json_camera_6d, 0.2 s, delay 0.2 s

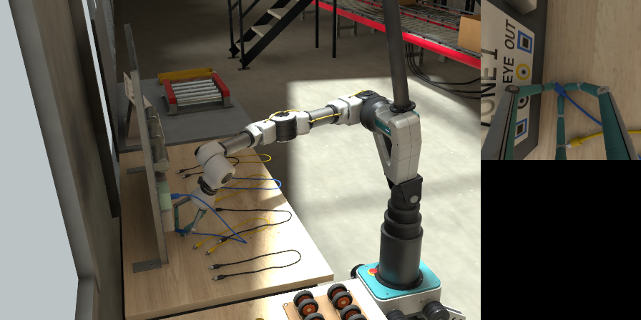R -201 243 1786, -47 72 51, 84 55 -1, 22, tips 0 -20 198, 13 6 197, -15 9 198. Base. Camera 986, -7 -90 -43
{"arm": {"position": [-0.201, 0.243, 1.786], "rotation": [0.287, -0.426, 0.858, 0.836, 0.549, -0.007], "gripper": 0.022, "thumb": [0.000, -0.020, 0.198], "index": [0.013, 0.006, 0.197], "middle": [-0.015, 0.009, 0.198]}, "base": [0.000, 0.000, 0.000]}

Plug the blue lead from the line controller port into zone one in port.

{"arm": {"position": [-0.200, 0.247, 1.784], "rotation": [0.287, -0.432, 0.855, 0.853, 0.522, -0.022], "gripper": 0.007, "thumb": [0.000, -0.010, 0.195], "index": [0.006, 0.004, 0.195], "middle": [-0.007, -0.001, 0.195]}, "base": [0.000, 0.000, 0.000]}
